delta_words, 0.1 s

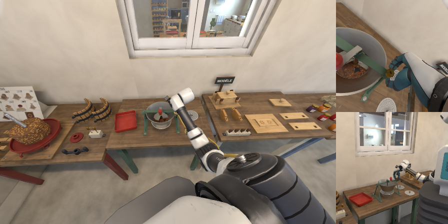R 69 571 575, -1 100 0, -10 0 100, 36, tips 15 22 124, 23 72 125, 6 73 126, -10 40 66, -22 39 60. Base. Head -29 47. Camera 760, 0 73 69, 100 0 0

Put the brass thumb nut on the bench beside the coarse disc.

R left 2 tipnear 1 cw 28 open 1t500500500i500500500m500500500r500500499l500500500 B500500500
